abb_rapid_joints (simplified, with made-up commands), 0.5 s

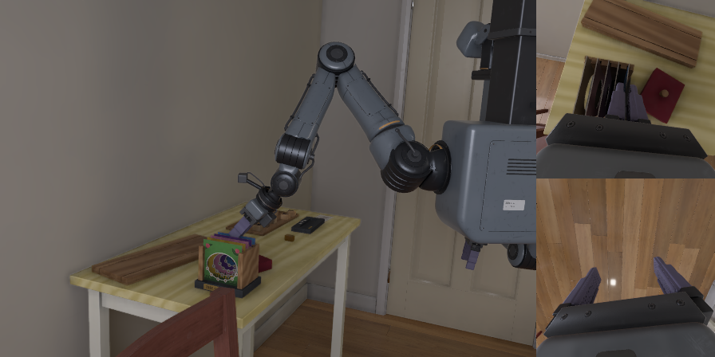R joints 29 -4 6 74 11 -101 93, 595 -243 707, 5 14 -99, 95 -30 0, 94. L joints 142 20 97 140 45 -27 -15, 175 645 935, 31 56 -76, 86 -50 -2, 10. Torso joints 386. Base. Camera -1152 715 1338, 98 -11 -19, -10 -99 4
T_ROB_R: MoveAbsJ [28.7,-3.5,6.1,74.4,11.4,-100.8,92.8], v10, fine, tool0;
T_ROB_R: g_MoveTo 94.0;
T_ROB_L: MoveAbsJ [142.3,20.5,97.1,140.2,44.7,-27.3,-15.3], v10, fine, tool0;
T_ROB_L: g_MoveTo 9.9;
Set_torso [386.1];
Set_base [0.0,0.0,0.0];

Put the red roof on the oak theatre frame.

T_ROB_L: MoveAbsJ [142.0,10.4,101.3,138.8,44.0,-21.0,-10.6], v150, fine, tool0;
T_ROB_L: g_MoveTo 49.9;
